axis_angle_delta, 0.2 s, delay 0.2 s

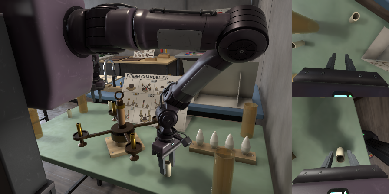R 219 -328 818, -1 0 -100, -93 37 0, 46. L 593 231 898, 0 0 -100, 31 -95 0, 29. Base. Camera -360 -500 1308, 87 36 -33, 37 -93 -5

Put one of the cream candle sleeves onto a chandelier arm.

right position: 0.0 0.0 0.0; rotation: 0.85 -0.42 0.32 0.1; gripper: 1.9
left position: 0.0 0.0 0.0
base: 0.0 0.0 0.0
